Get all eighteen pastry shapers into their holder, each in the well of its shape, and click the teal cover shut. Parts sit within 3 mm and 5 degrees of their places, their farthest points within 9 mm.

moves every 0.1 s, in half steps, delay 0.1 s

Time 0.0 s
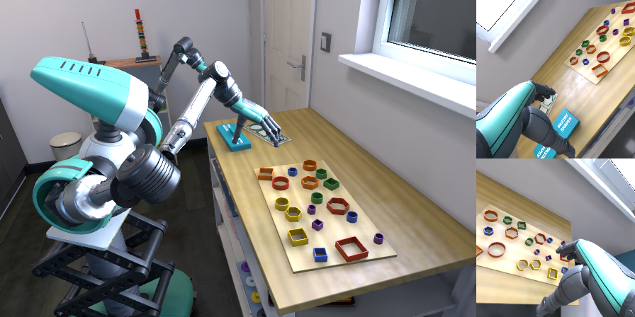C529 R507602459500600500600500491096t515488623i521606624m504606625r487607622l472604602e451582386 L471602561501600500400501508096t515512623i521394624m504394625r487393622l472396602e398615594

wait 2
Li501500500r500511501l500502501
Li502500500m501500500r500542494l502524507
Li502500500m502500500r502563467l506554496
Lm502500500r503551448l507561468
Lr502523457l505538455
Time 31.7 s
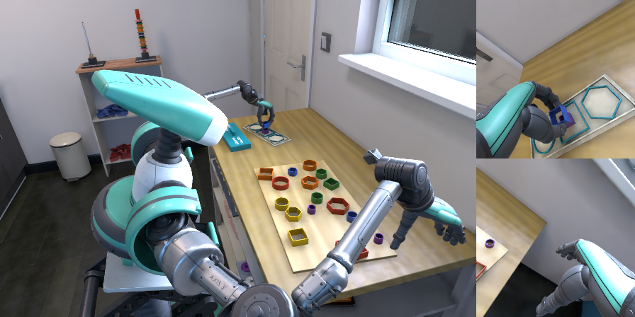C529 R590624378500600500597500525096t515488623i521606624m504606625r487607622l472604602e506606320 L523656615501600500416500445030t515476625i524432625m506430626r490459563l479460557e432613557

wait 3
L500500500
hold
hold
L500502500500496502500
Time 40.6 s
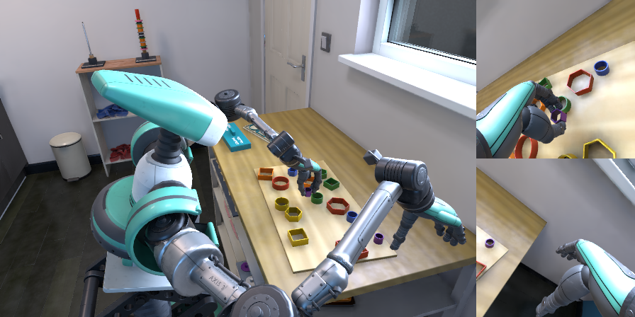C529 R590624378499600500597500525096t515488623i521606624m504606625r487607622l472604602e506606320 L551653472501600499414500450022t515473624i524436626m506435625r490460564l479461558e486601531

L485498609500512500500
L487500609500512500500
L487500611500510500500
L487500611500510500500
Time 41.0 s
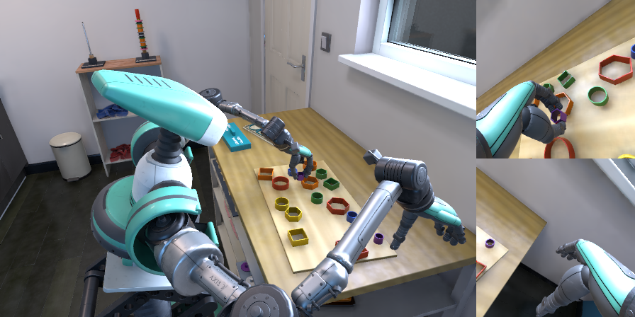C529 R590624378499600500597501525096t515488623i521606624m504606625r487607622l472604602e506606320 L548653496501600499409501457022t515473624i524436626m506435625r490460564l479461558e468604546

L487498609500512500500e411516536
L487498609500512500500e414512528
L487498611500512500500e420514521
L487498611500512500500e431516513
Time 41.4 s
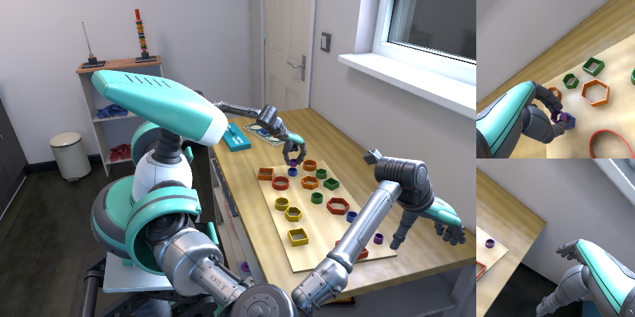C529 R590624378499600500597501525096t515488623i521606624m504606625r487607622l472604602e506606320 L545653519501600499406500465022t515473624i524436626m506435625r490460564l479461558e450608554

L489500609500512500500
L489500609500512500500
L487500611500512500500
L487498611502512498500
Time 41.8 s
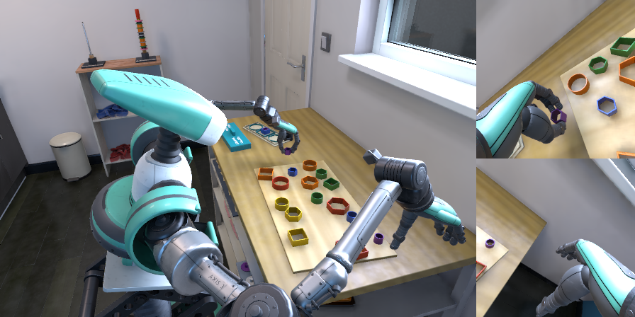C529 R590624378500600500597500525096t515488623i521606624m504606625r487607622l472604602e506606320 L542653543500600499404500474022t515473624i524436626m506435625r490460564l479461558e437611556

L487498611502512498500
L487498611500512500500
L489498611500512500500
L489500609502512498500
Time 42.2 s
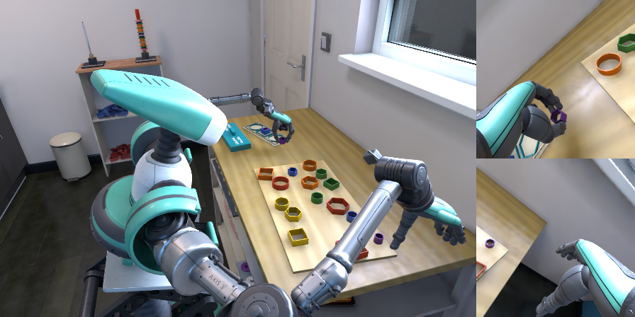C529 R590624378500600500597500525096t515488623i521606624m504606625r487607622l472604602e506606320 L539653567500600499402500482022t515473624i524436626m506435625r490460564l479461558e431613557

L489500606502512498500
L487500601502510500500e524492502
L490506586502510500500
L493508570502508500500
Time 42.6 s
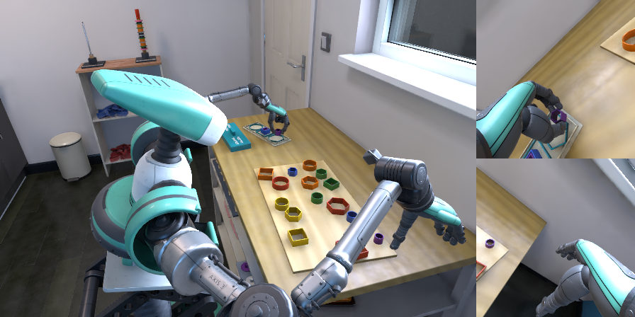C529 R590624378500600500597500525096t515488623i521606624m504606625r487607622l472604602e506606320 L536653588500600499401500490022t515473624i524436626m506435625r490460564l479461558e434612557

L495516546502506500500
L496516528
L497510512
hold
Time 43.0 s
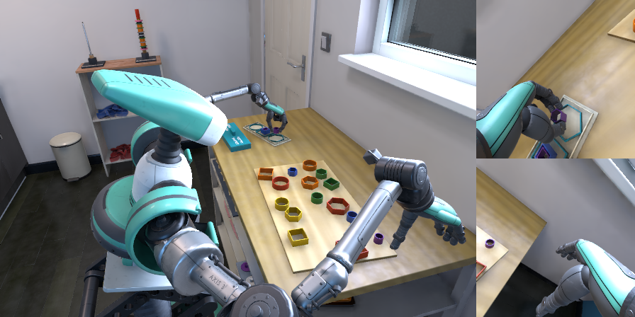C529 R590624378500600500597500525096t515488623i521606624m504606625r487607622l472604602e506606320 L535657597500600500400500494022t515473624i524436626m506435625r490460564l479461558e439613556

L500498500
hold
L500502500
L500510500498502500500
L498518502496502500500
L498522504494500500500
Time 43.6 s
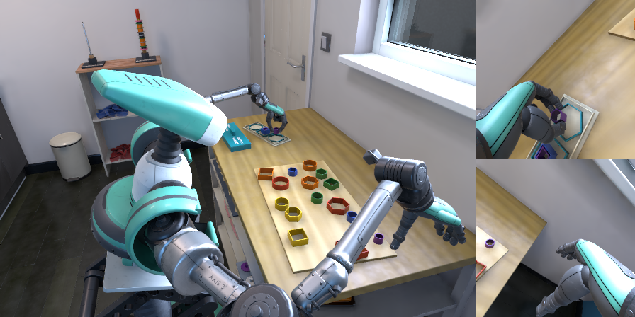C529 R590624378500600500597500525096t515488623i521606624m504606625r487607622l472604602e506606320 L535657597501600500400501494022t515473624i524436626m506435625r490460564l479461558e439613556

L500520502494500498500
L500520500
L498518500
L498514500
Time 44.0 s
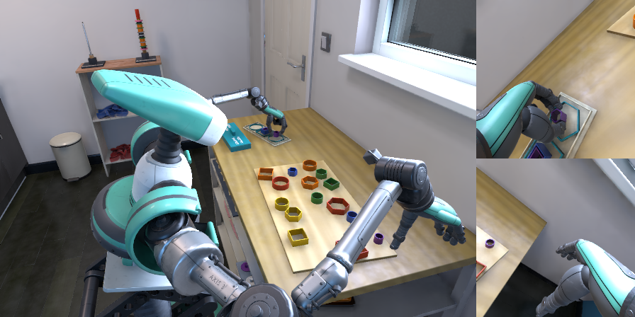C529 R590624378500600500597500525096t515488623i521606624m504606625r487607622l472604602e506606320 L535662598501600496400501495022t515473624i524436626m506435625r490460564l479461558e440614556

L500512500
L500510500
L500506500
hold
